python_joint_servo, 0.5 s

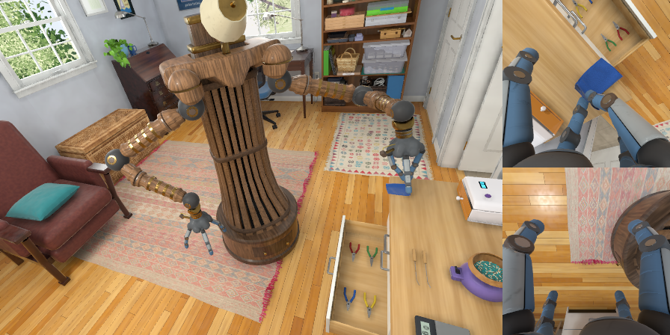R joints 98 74 -144 128 38 -64 -39, 291 -399 517, 0 0 -100, 0 100 0, 195, tips 0 -110 179, 109 0 179, 0 109 179, -109 0 179. L joints 67 71 -77 99 65 -91 71, 739 469 856, 28 1 -96, -68 -70 -21, 0, tips 0 11 182, 118 0 176, 0 -7 183, -118 0 176. Torso joints 190. Camera 1330 -374 1632, -78 23 -58, 39 91 -16
right.servo_j([1.711, 1.284, -2.522, 2.229, 0.670, -1.109, -0.678])
right.gripper.move(0.195)
right.move_thumb(0.000, -0.110, 0.179)
right.move_index(0.109, 0.000, 0.179)
right.move_middle(0.000, 0.109, 0.179)
right.move_ring(-0.109, 0.000, 0.179)
left.servo_j([1.171, 1.243, -1.351, 1.734, 1.128, -1.584, 1.246])
left.gripper.move(0.000)
left.move_thumb(0.000, 0.011, 0.182)
left.move_index(0.118, 0.000, 0.176)
left.move_middle(0.000, -0.007, 0.183)
left.move_ring(-0.118, 0.000, 0.176)
torso.move(0.190)

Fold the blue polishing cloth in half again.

left.servo_j([1.261, 1.177, -1.536, 2.052, 0.709, -1.541, 1.440])
left.move_thumb(0.000, -0.002, 0.175)
left.move_middle(0.001, 0.007, 0.176)
